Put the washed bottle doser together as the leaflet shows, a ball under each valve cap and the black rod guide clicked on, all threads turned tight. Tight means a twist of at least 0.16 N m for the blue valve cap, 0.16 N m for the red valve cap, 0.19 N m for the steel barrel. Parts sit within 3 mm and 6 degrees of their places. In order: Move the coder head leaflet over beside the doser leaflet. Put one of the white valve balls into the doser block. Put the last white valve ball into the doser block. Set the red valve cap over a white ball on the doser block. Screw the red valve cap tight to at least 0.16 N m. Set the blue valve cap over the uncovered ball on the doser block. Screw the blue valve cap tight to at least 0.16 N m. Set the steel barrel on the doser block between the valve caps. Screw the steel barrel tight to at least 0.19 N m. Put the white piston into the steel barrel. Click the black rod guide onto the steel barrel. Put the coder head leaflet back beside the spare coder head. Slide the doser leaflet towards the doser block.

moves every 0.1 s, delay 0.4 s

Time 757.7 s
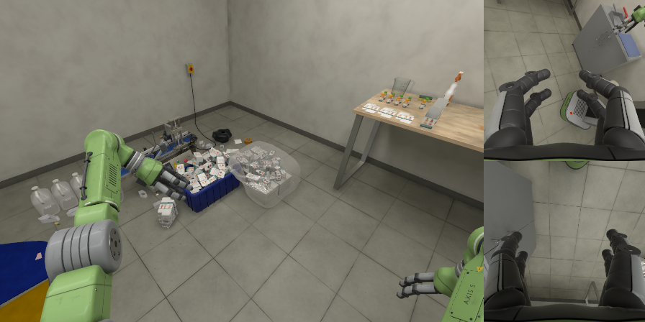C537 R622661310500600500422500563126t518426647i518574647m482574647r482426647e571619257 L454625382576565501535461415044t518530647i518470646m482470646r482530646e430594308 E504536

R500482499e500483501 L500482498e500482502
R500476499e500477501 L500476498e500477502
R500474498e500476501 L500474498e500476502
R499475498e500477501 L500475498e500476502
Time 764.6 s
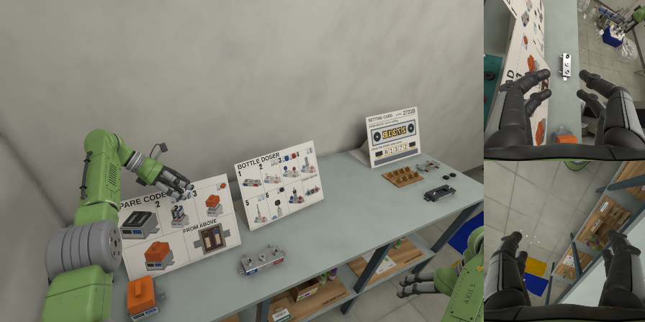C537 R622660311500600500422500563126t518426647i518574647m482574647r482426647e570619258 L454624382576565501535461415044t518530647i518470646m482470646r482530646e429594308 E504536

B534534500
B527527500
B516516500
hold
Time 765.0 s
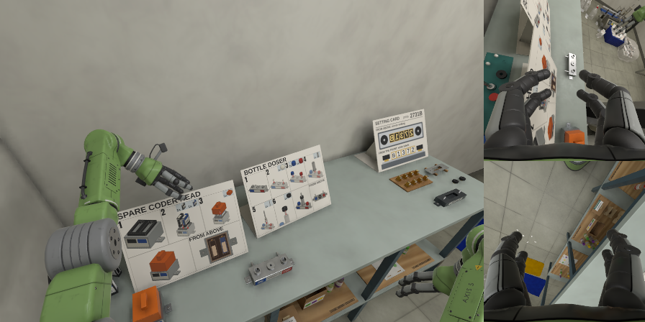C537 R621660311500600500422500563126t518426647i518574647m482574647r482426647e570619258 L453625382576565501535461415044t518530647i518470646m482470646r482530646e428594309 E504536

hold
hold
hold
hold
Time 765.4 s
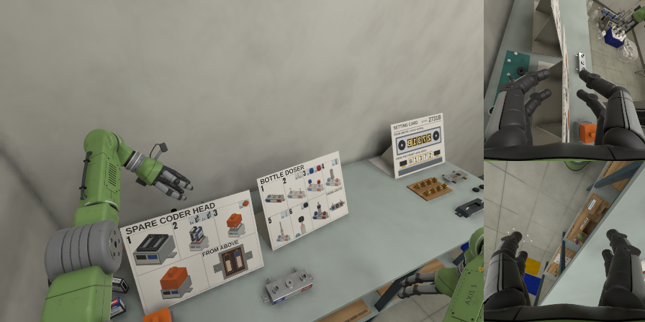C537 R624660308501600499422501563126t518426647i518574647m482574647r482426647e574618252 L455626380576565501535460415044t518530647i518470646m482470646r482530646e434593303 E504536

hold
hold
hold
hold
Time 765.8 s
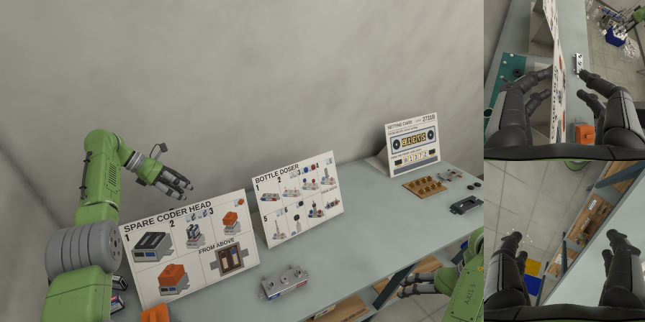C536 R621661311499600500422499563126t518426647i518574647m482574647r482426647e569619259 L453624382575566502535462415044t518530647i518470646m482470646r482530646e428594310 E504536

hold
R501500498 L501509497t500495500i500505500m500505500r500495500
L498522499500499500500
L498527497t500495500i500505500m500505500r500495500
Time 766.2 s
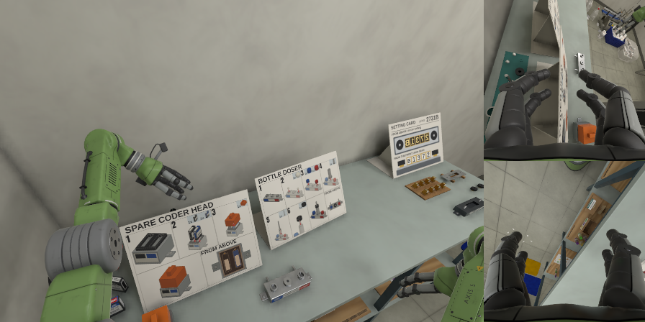C537 R623660310500600500422500563126t518426647i518574647m482574647r482426647e572619256 L454625381576565501535461415044t518530647i518470646m482470646r482530646e431594306 E504536

L500526493500499500500t500499500i500501500m500501500r500499500
L503525489t500492498i500510497m500510497r500490497
L504523486501499500500t500498500i500502500m500502500r500498500
L505519487t500495499i500507499m500507499r500493499
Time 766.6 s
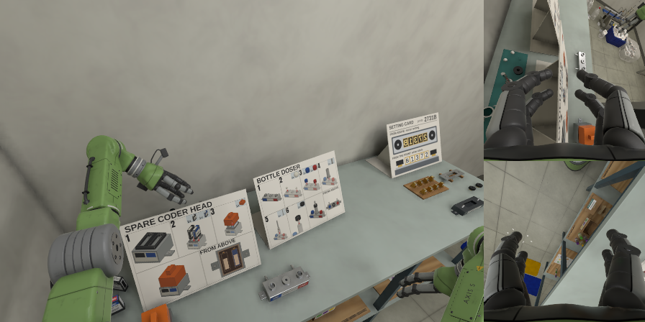C537 R622661311500600500422500563126t518426647i518574647m482574647r482426647e570619257 L453631382576565502536461415035t518525647i518474646m482474646r482526646e429597308 E504536

L504517489500500500500t500502501i500498502m500498502r500502502
L502510494i500498501m500498501r500502501
hold
hold
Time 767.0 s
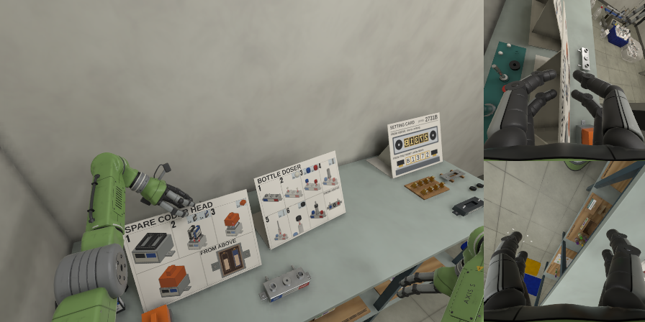C537 R622660310500600500422500563126t518426647i518574647m482574647r482426647e571619257 L455643377576565503537462415025t518520646i518480646m482480646r482520646e432608301 E504536

hold
hold
hold
L500498497
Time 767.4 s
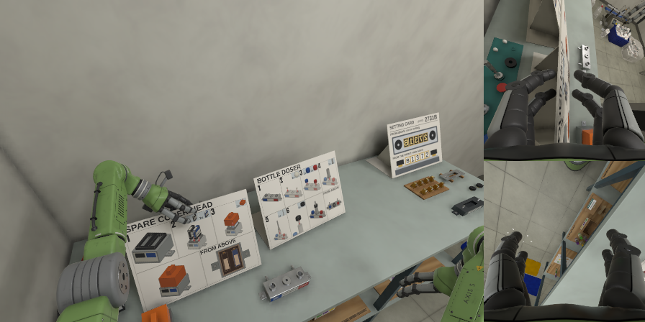C537 R622660311500600500422500563126t518426647i518574647m482574647r482426647e571619257 L456645375576565503537461415028t518522647i518478647m482478647r482522647e432609300 E504536

L500498497
hold
hold
L498500502t500497500i500502500m500502500r500498500
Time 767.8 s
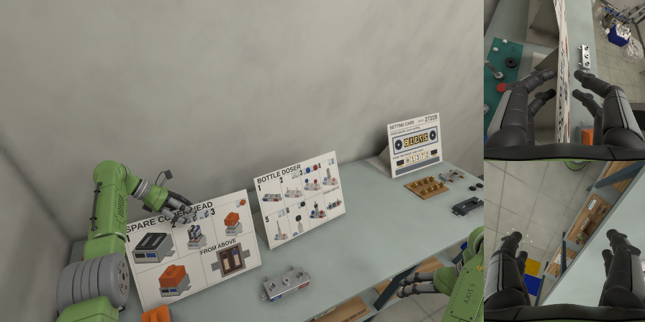C537 R622660311500600500422500563126t518426647i518574647m482574647r482426647e571619257 L456645375576565503536461415028t518522647i518478647m482478647r482522647e432609300 E504536

L497502504t500495500i500505500m500505500r500495500
Lt500495500
L499500500500500500500t500495500i500505500m500505500r500495500
Lt500495500i500505500m500505500r500495500
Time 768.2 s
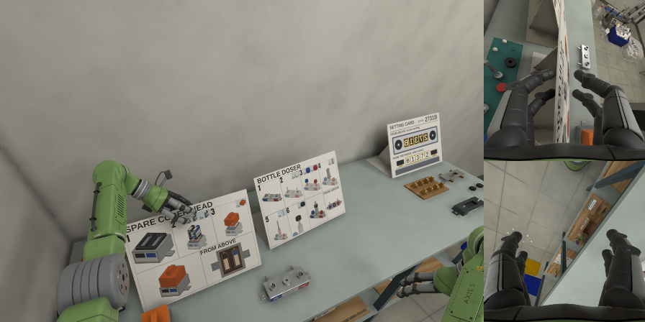C537 R622660311500600500422500563126t518426647i518574647m482574647r482426647e571619257 L456645375576565503536461415028t518522647i518478647m482478647r482522647e432609300 E504536

Lt500495500i500505500m500505500r500495500
Lt500495500i500505500m500505500r500495500
Lt500495500i500505500m500505500r500495500
Lt500495500i500505500m500505500r500495500
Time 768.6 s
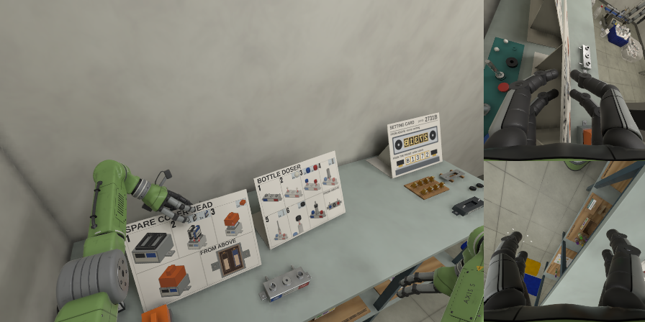C537 R622660311500600500422500563126t518426647i518574647m482574647r482426647e571619257 L455646376576565502536461415016t518515647i518484647m482484647r482516647e431609301 E504536

Lt500495500i500505500m500505500r500495500
Lt500496500i500501500m500505500r500499500
L500499498t500494497i500511495m500509496r500490495
Lt500482489i500529483m500525484r500472483
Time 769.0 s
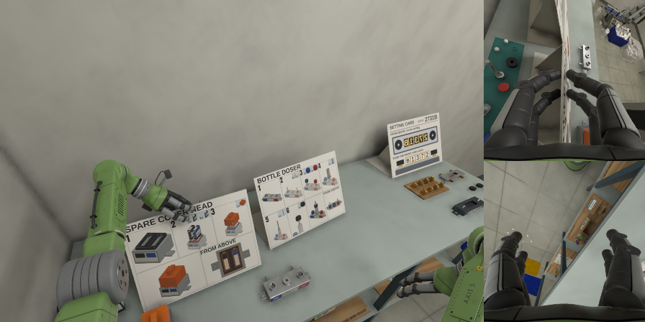C537 R622660311500600500422500563126t518426647i518574647m482574647r482426647e571619257 L455646376576565503536461415004t518509647i518489647m482489647r482511647e431609301 E504536

Lt500472480i500542469m500538470r500459470
Lt500470478i500544465m500540467r500457466
Lt500471479r500458467
L500497498502500501500t500472480r500459468
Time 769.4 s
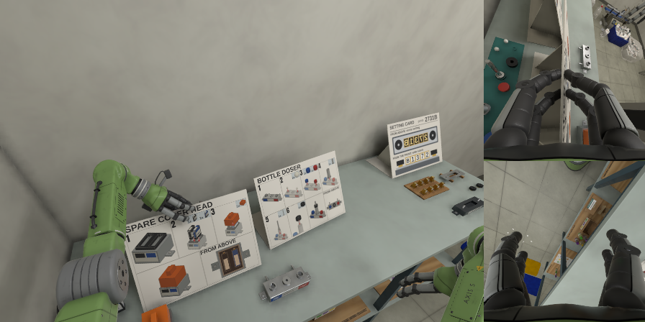C537 R622660311500600500422500563126t518426647i518574647m482574647r482426647e571619257 L455646376576565503536461415000t518505647i518491647m482494646r482508646e431609301 E504536

L500495498506500504500
L500493498508501506500
L501492498509501506500
L501493498509501506500
Re501499501 L500493498509501506500e505512492
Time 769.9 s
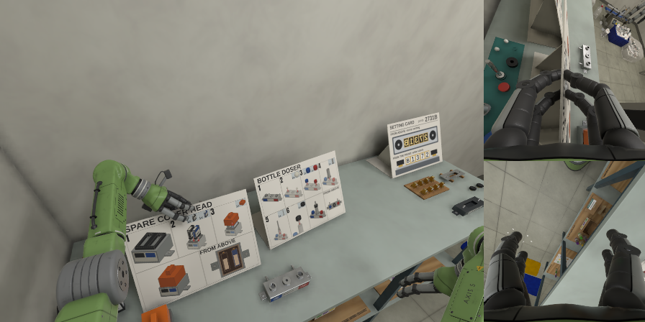C537 R622660310500600500422500563126t518426647i518574647m482574647r482426647e571619257 L455646376575566504537463415000t519503645i518491646m482495645r482507645e432610299 E504536

L499492498510500506500
L500493498510500507500
L500493498509501507500
L500493498509501507500
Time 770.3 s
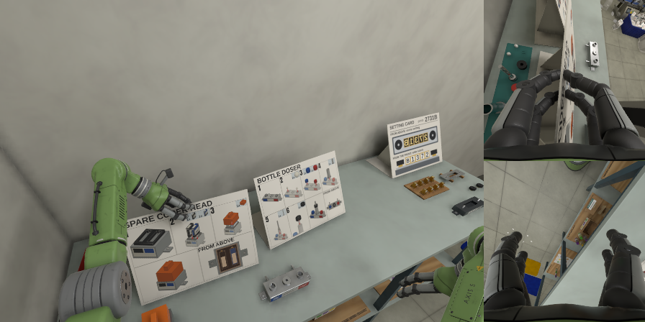C537 R622660311500600500422500563126t518426647i518574647m482574647r482426647e571619257 L455643376569572512539478410000t519503645i518491646m482494645r482507645e434614296 E504536

L500494499507501505500
L500497499503500503500t500474482m500541466
hold
L500500499
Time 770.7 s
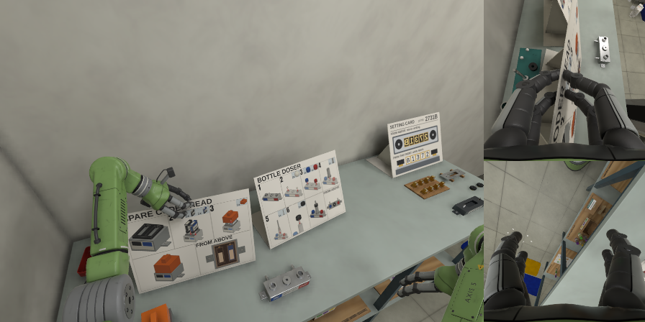C537 R622660311500600500422500563126t518426647i518574647m482574647r482426647e571618257 L455640376562575522539494408000t519503644i518491646m482494646r482507645e437617291 E504536

hold
hold
hold
L500500499
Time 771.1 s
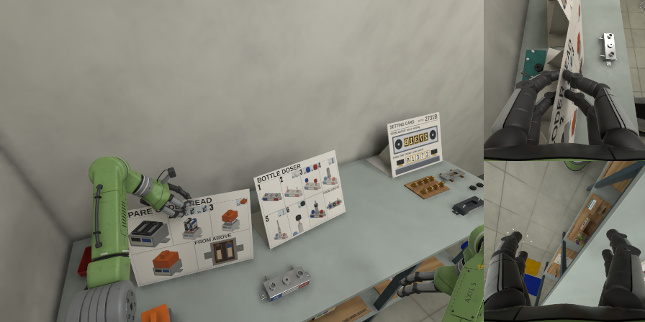C537 R622660311500600500422500563126t518426647i518574647m482574647r482426647e571618257 L455638376560576525539500408000t519503644i518491646m482494646r482507645e437617291 E504536

hold
L500500499
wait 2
L501500497496500499500i500544465m500542465
L502500495492500495500
L501500494490499493500
L501499494490499493500i500545464r500460469
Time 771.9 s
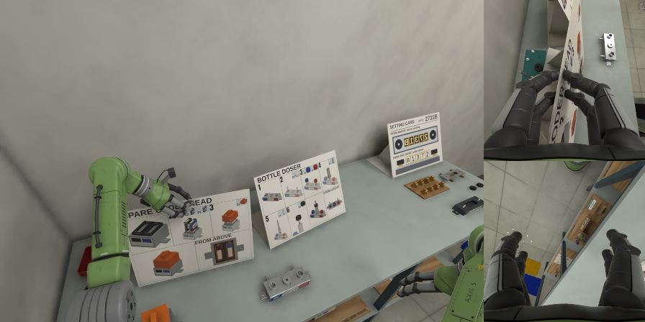C537 R622660311500600500422500563126t518426647i518574647m482574647r482426647e571618257 L455639376560576525539499408000t519503644i518491646m482494646r482507645e437618291 E504536

L501495493490500493500
L502492493491500493500
L501485494494500495500
L501479496
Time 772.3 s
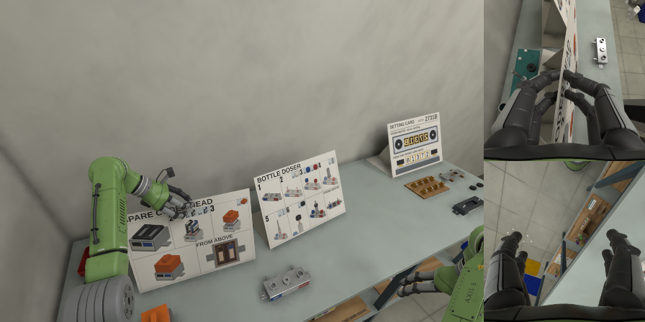C537 R622660311500600500422500563126t518426647i518574647m482574647r482426647e571618257 L456639375565574518539487409000t519503645i518491646m482494646r482506645e436615292 E504536

L500476497499500499500
L500476498
L500476499
L500477499
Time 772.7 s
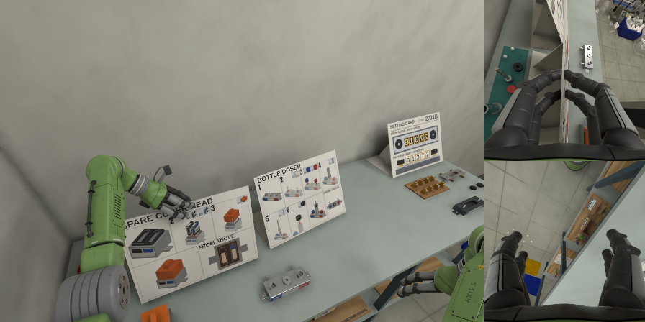C537 R622660310500600500422500563126t518426647i518574647m482574647r482426647e571618257 L456636372572569509538472412000t519504645i518492646m482494646r482506645e434610294 E504536

L500477499
L499479498
L499487498500501499500
L500494498
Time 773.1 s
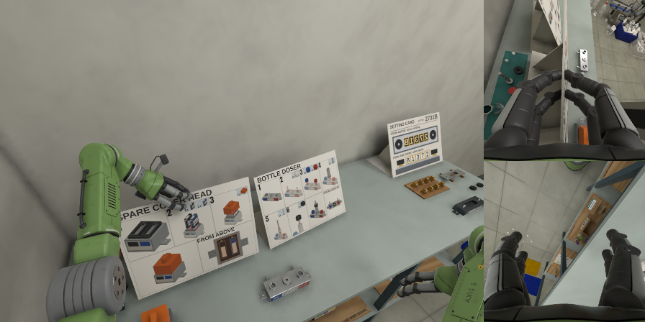C537 R622660311500600500422500563126t518426647i518574647m482574647r482426647e571618257 L457625372573568509538471412000t519504645i518492646m482494646r482506645e434602295 E504536

hold
hold
Re501499501 L506498490499501500500e503505496
L513496481
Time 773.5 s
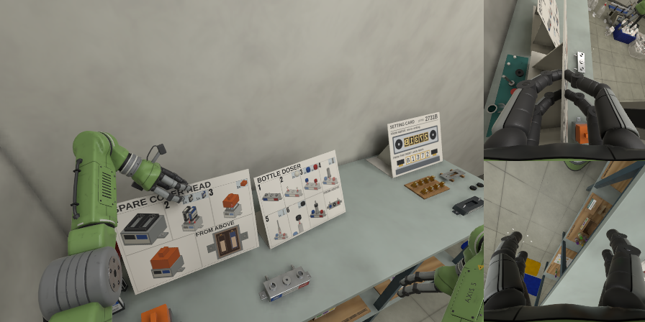C537 R622660311500600500422500563126t518426647i518574647m482574647r482426647e571618257 L456619372573568508537471412000t519504645i518493646m482494645r482506645e433598296 E504536

L520496475498502499500
L526496471498503499500
L530498471497503499500
L533499473497503498500
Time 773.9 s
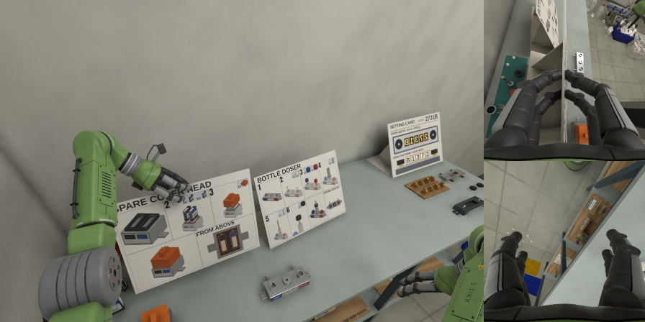C537 R622659310500600500422500563126t518426647i518574647m482574647r482426647e571617257 L458618370573568508536471412000t519504645i518493646m482494645r482506645e434598295 E504536

L535500479496502498500
L537501484496502498500
L539502490496500498500i500541466m500541466r500461471
L541502495
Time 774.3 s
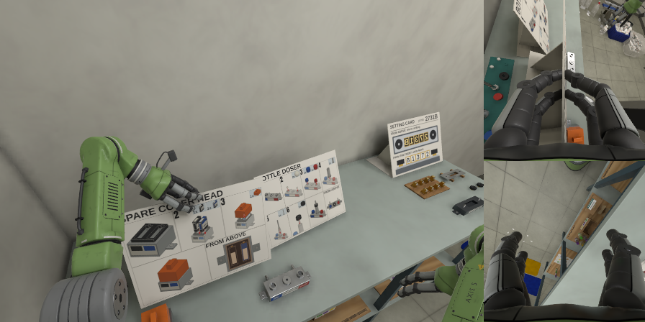C537 R622659311500600500422500563126t518426647i518574647m482574647r482426647e571617257 L470617358574567503533468411000t519505645i518493646m482494645r482506645e441601284 E504536

L541501501497498498500t500469479i500539467m500541467
L540501506498498498500t500469479m500539469r500459468
L539501510499498498500
L538501513499497499500
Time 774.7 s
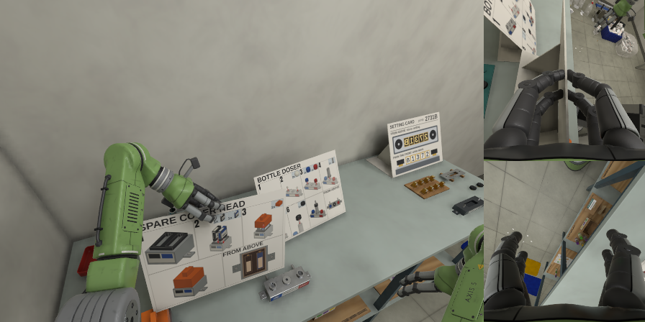C537 R622659311500600500422500563126t518426647i518574647m482574647r482426647e571617257 L487618353575566499531464412000t518507646i518495645m482494645r482506645e448604281 E504536

L537500515500497499500
L536500515500497499500
L536500516500496499500
L536499517500496498500
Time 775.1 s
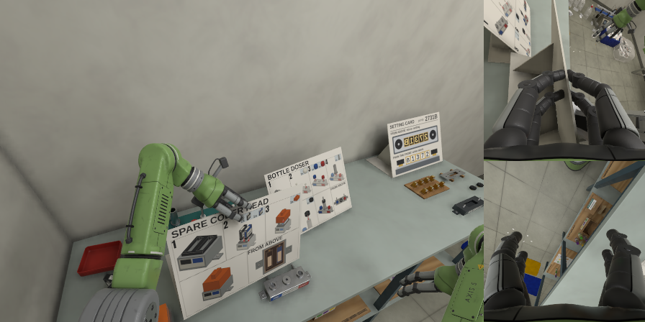C537 R622659311500600500422500563126t518426647i518574647m482574647r482426647e571617257 L504620356576566499533460415000t518507646i518495645m482495644r482507646e454606286 E504536

L536499517501496499500
L536499517501496499500t500468478i500539468m500538470
L535499518501496499500
L534499518501497499500
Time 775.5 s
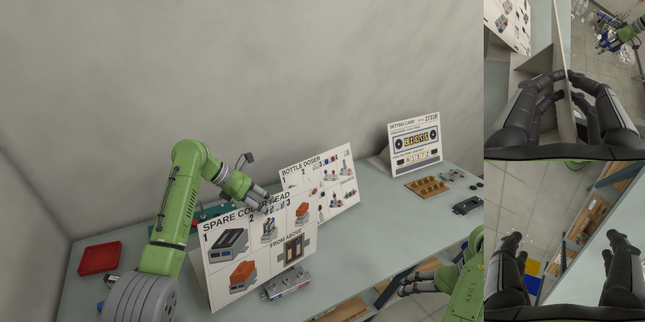C537 R622660311500600500422500563126t518426647i518574647m482574647r482426647e570617257 L521620364576565501537459417000t518507646i518495645m482495644r482507646e461605292 E504536

L534499518501497499500
L533499518501496499500
L529499516501496499500
L523498512501497499500
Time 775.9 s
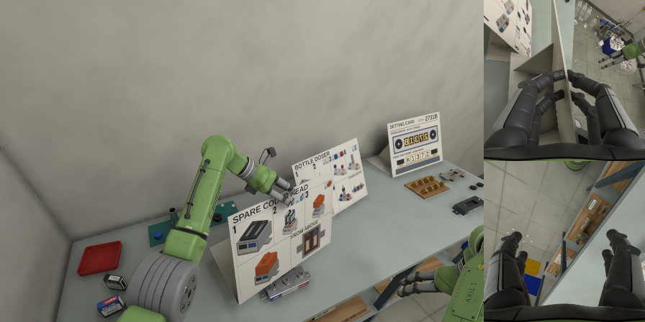C537 R622660311500600500422500563126t518426647i518574647m482574647r482426647e570617257 L537621372576565504540458419000t518507646i518495645m482495644r482507646e469601299 E504536

L515498508
L509498506501498499500
L506498505
L506498503
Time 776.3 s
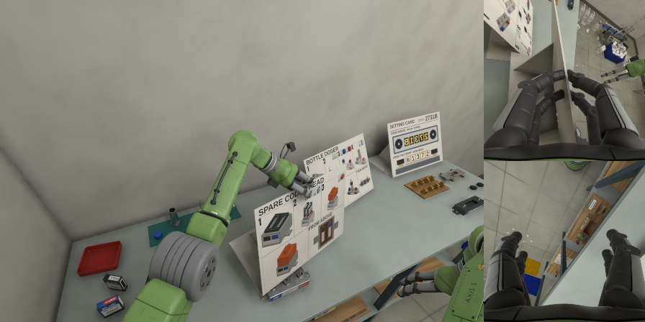C537 R622660310500600500422500563126t518426647i518574647m482574647r482426647e570617257 L552622379576565507544458421000t518507646i518495645m482495644r482507646e476596305 E504536

L504498501
L501498500501499499500t500468477m500538471
hold
hold
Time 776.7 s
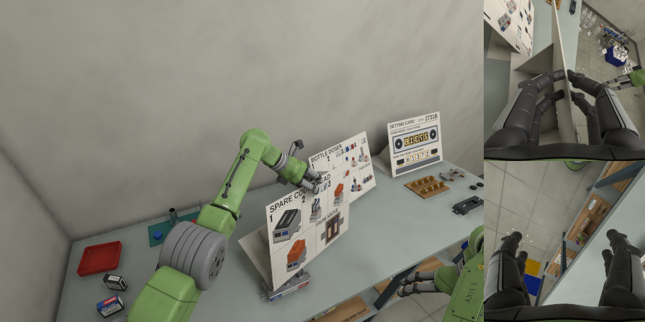C537 R622659310500600500422500563126t518426647i518574647m482574647r482426647e570617257 L557621382576564509545458421000t518507646i518495645m482495644r482507646e479594307 E504536

hold
hold
L497497499
L497497499
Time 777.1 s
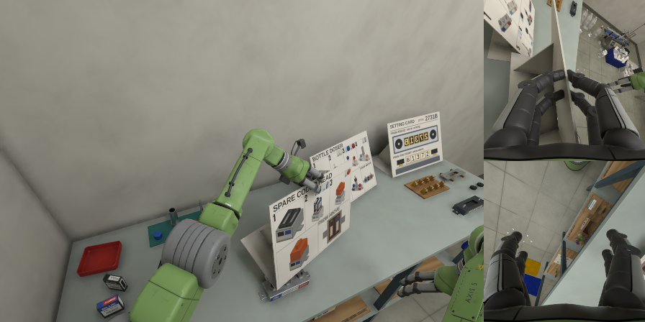C537 R622660310500600500422500563126t518426647i518574647m482574647r482426647e570617257 L558622383576564509545458421000t518506646i518495645m482495644r482507646e479594307 E504536

hold
L498498498
Li500539469m500538472r500458467
hold
L498497496
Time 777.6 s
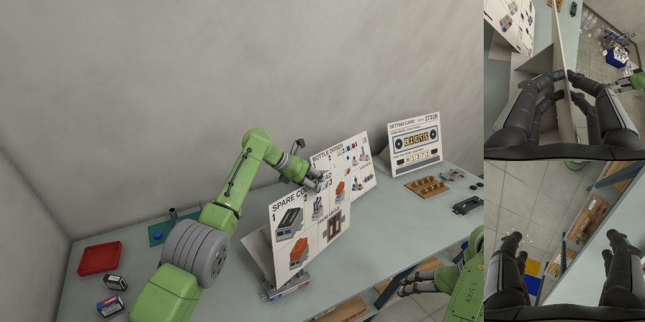C537 R622660310500600500422500563126t518426647i518574647m482574647r482426647e570617257 L557621383576564510545458421000t518506646i518495645m482495644r482507646e479594307 E504536

L497495491501500500500
L498493484502500501500
L499491477503500501500
L500489474503501502500
L503488472504501503500
L508487473505501503500
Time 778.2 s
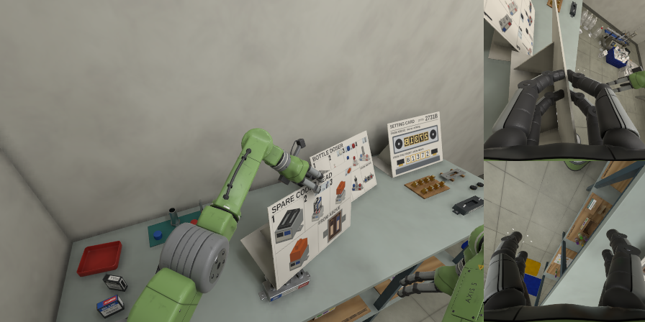C537 R622660310500600500422500563126t518426647i518574647m482574647r482426647e570617256 L557620380576565511546460421000t518506646i518495645m482495645r482507646e478596303 E504536

L512487476506500503500
L517488481506500503500
L520489487505500503500
L520491492504500503500
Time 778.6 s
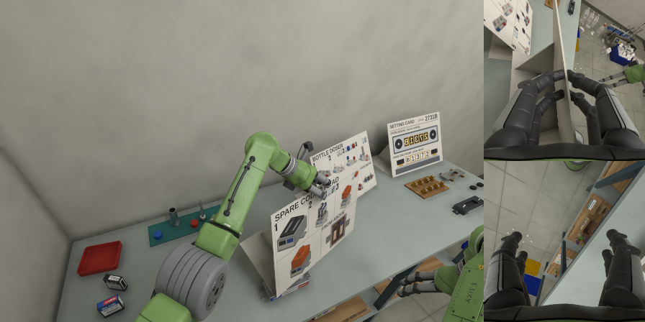C537 R622659311500600500422500563126t518426647i518574647m482574647r482426647e570617257 L559615369573566515547467418000t518506646i518494645m482495645r482507646e479600295 E504536

L515493496503500502500
L509496499502500501500
hold
hold
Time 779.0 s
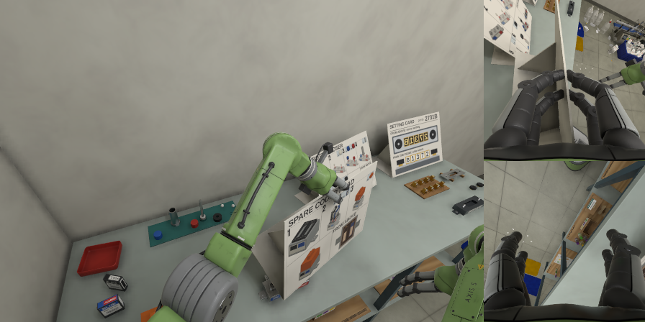C537 R622660311500600500422500563126t518426647i518574647m482574647r482426647e570617257 L566611364570568520548475416000t518506646i518494645m482495645r482507646e482599292 E504536

L497498498
hold
B501499499
B505491496
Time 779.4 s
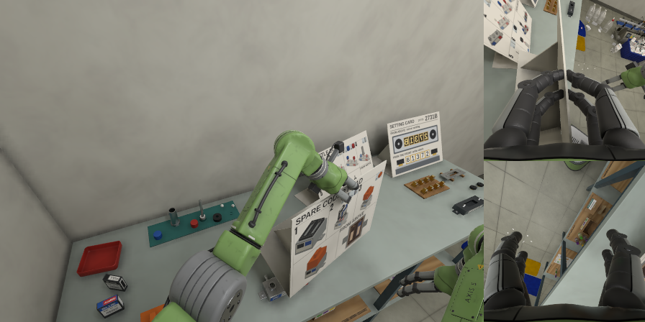C537 R622660311500600500422500563126t518426647i518574647m482574647r482426647e570617257 L570611364569569521548477416000t518506646i518494645m482495645r482507646e485597292 E504536

B511480492
B517469488
B521460483
B524453480
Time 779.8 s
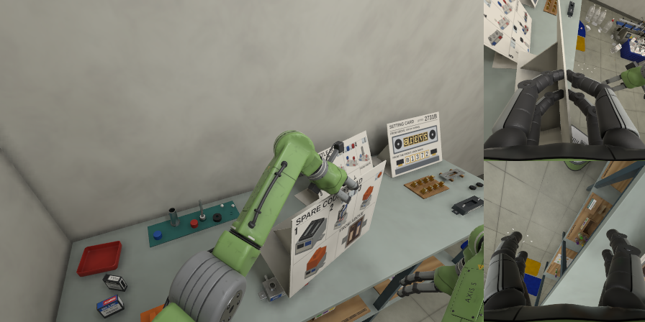C537 R623659311500600500422500563126t518426647i518574647m482574647r482426647e572617258 L571610364570569521548477416000t518506646i518494645m482495645r482507646e487598292 E504536

B525450479
B525450480
B523455482
B520462484
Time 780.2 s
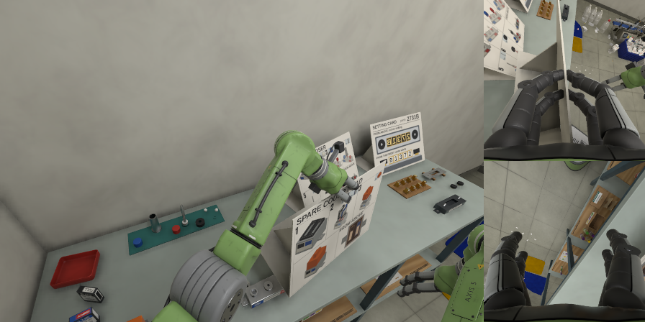C537 R623659311500600500422500563126t518426647i518574647m482574647r482426647e569618257 L571610364570569521548477416000t518506646i518494645m482495645r482507646e484597291 E504536

Lt500468476m500538472r500458466 B515471487
B509482492
B504493497
hold
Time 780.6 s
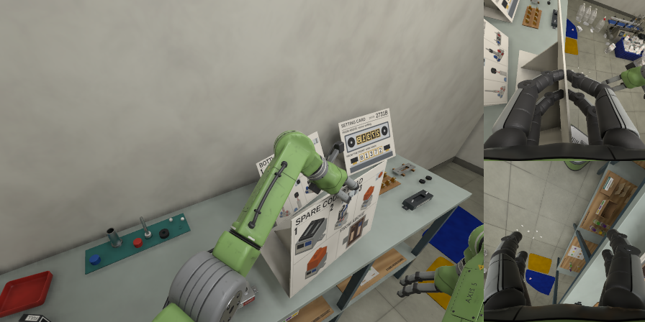C537 R621660310499600500422499563126t518426647i518574647m482574647r482426647e565617255 L569611363569569521549477416000t518506646i518494645m482495645r482507646e481598290 E504536

hold
L498498498
hold
hold
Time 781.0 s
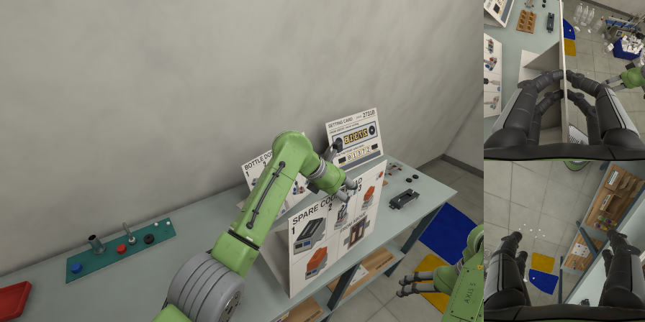C537 R620660310499600500422500563126t518426647i518574647m482574647r482426647e567617256 L569611363569569521549477416000t518505645i518494645m482494645r482506646e483598291 E504536

hold
hold
hold
hold
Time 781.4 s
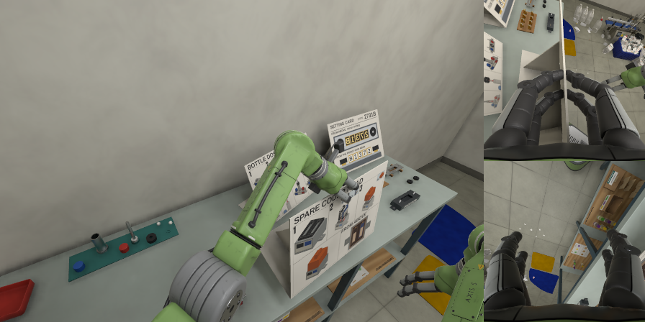C537 R622659311500600500422500563126t518426647i518574647m482574647r482426647e571617257 L571611364569569521548477416000t518505645i518494645m482494645r482506646e486597292 E504536

R498499498 L497499498
R499504499e502505502 L499504499e501504502
R500512499e501513502 L500512499e501512502
R500520499e501520501 L500519499e501519501
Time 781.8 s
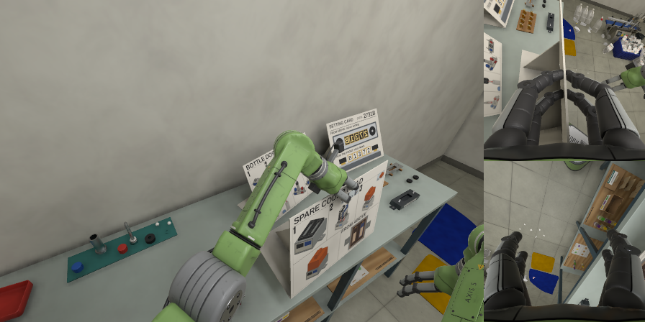C537 R622659311500600500422500563126t518426647i518574647m482574647r482426647e570617257 L570610363569569521548477416000t518505645i518494645m482494645r482506646e485598292 E504536

R499525500e501524501 L499524499e500523500
R498526499e500525501 L498525498e500524500
R498522499e501524501 L497523498e500523501
R498520498e501523501 L498519498e501521501
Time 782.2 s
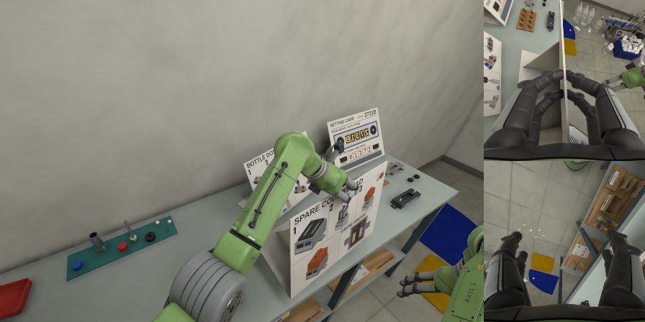C537 R622660311500600500422500563126t518426647i518574647m482574647r482426647e570618257 L570611364569569521549477416000t518505645i518494645m482494645r482506646e485598292 E504536

R499519498e501521501 L498517498e501520502
R499515499e502517502 L499513498e502517502
Re502509502 L499506499e501508502
Le501502503
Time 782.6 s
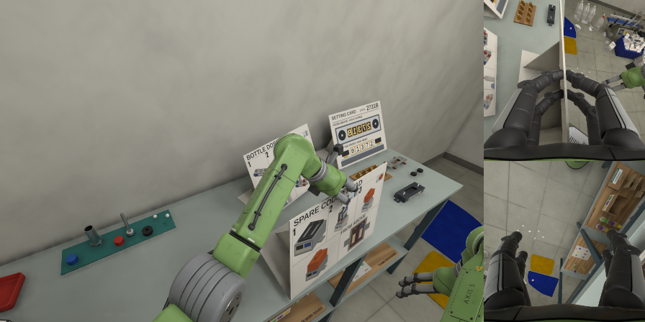C537 R622661311500600500422500563126t518426647i518574647m482574647r482426647e570617257 L570612363569569521549477416000t518505645i518494645m482494645r482506646e485597291 E504536

hold
hold
hold
L495501504
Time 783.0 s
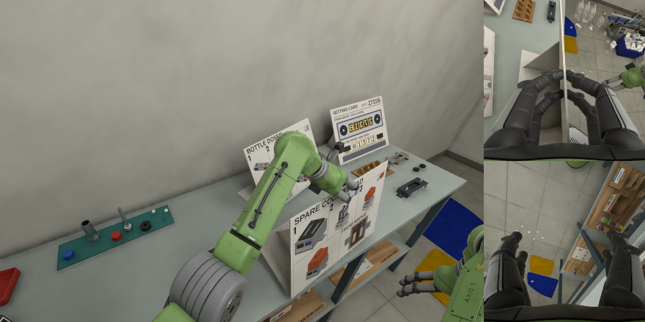C537 R622660311500600500422500563126t518426647i518574647m482574647r482426647e570618257 L570611363569569521548477415000t518505645i518494645m482494645r482506646e485598292 E504536

L492503511
L490506517
L489508519500500499500
L487510519499499498500
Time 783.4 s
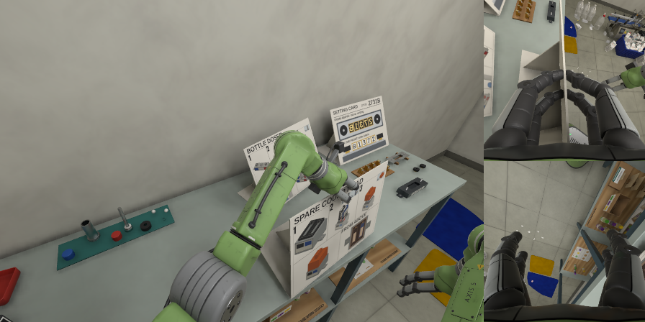C537 R622660311500600500422500563126t518426647i518574647m482574647r482426647e570618257 L570611364569569521548477416000t518505645i518494645m482494645r482506646e485598293 E504536

R499499498 L486509518497498498500
R499499498 L485508518496496498500
L485507518495496497500
L485507519495496497500
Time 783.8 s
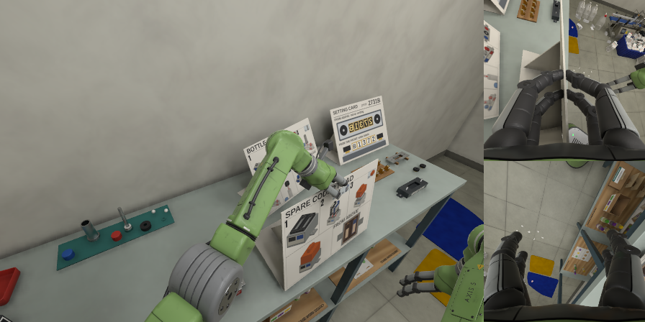C537 R622660311500600500422500563126t518426647i518574647m482574647r482426647e570618257 L566615372570568521548476416000t518505645i518494645m482494645r482506646e484597296 E504536

L485507519494496498500t500469478i500540469r500459465
L487507517494496498500
L488508515496496498500
L490507510497497499500
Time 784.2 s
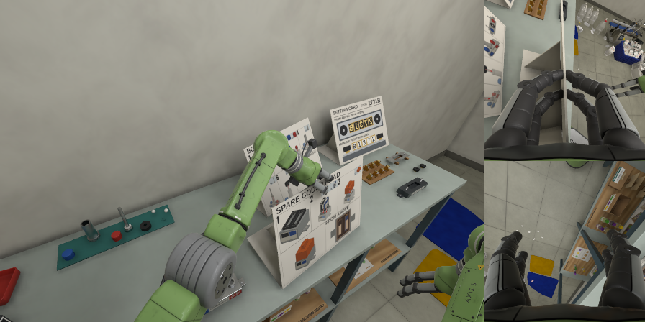C537 R622660311500600500422500563126t518426647i518574647m482574647r482426647e570618257 L561619380571567519551469420000t518505645i518494645m482494645r482506646e482596301 E504536

L492505507497498500500
L494503505498499500500
L496503504498499500500
L497501501
